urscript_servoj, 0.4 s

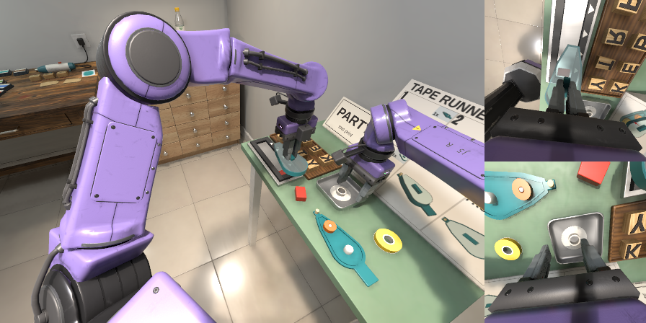R joints 112 0 66 57 90 101 -132, 578 21 54, 1 0 -100, 49 87 0, 59. L joints 145 13 21 83 -1 -80 -77, 561 206 92, 0 0 -100, 87 -50 0, 11. Torso joints 570. Base. Camera 116 50 491, 58 43 -69, 60 -80 0
servoj([1.9519, 0.0050, 1.1594, 0.9917, 1.5667, 1.7577, -2.2996]) # right
rq_move(96) # right
servoj([2.5287, 0.2330, 0.3621, 1.4570, -0.0246, -1.4007, -1.3444]) # left
rq_move(226) # left
set_torso([0.570])
set_base([0.000, 0.000, 0.0000])

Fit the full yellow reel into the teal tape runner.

servoj([2.0676, 0.4204, 1.1460, 1.5535, 1.5279, 1.6648, -2.1421]) # right
rq_move(49) # right
rq_move(255) # left
set_base([0.000, 0.000, -0.0002])
